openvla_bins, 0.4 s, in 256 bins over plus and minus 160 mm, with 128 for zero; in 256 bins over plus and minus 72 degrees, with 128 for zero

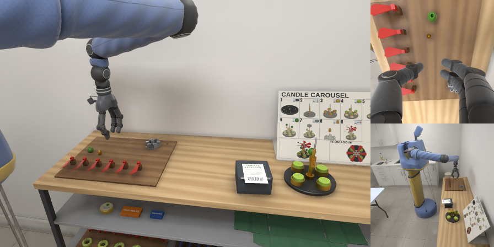R -329 35 1189, 5 91 41, 32 -41 86, 40, tips 0 -32 177, 15 31 178, -15 30 179. Base. Camera 638, -5 -91 -41

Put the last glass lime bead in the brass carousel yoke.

50 133 151 127 115 122 67 128 128 128 128 128 128 128 128 128 128 128 128
